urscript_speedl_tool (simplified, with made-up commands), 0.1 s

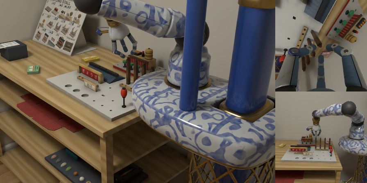R -41 476 1401, 30 91 28, 67 -41 62, 31, tips 0 -24 147, 21 12 147, -21 12 147. Base. Camera 647, 1 43 90, 100 -1 0

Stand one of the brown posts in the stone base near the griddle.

speedl(in_tool([0.009, -0.014, 0.030, -0.01, -0.03, 0.09]), a=5)
rq_move(199)
set_thumb([0.000, 0.000, 0.000])
set_index([0.000, 0.000, 0.000])
set_middle([0.000, 0.000, 0.000])
set_base([0.000, 0.000, 0.00])
